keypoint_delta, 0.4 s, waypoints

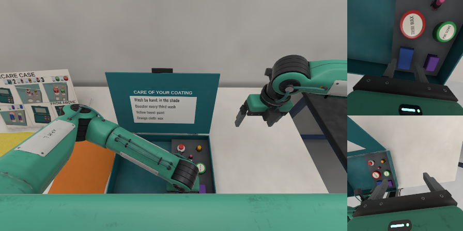R 272 466 300, 0 100 1, 100 0 0, 100. L 31 707 136, 0 100 0, 100 0 -2, 48. Base. Head 0 54. Camera 788, 0 82 58, 100 0 0

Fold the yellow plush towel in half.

R500500500 L486407506505500497496500504 B500500500
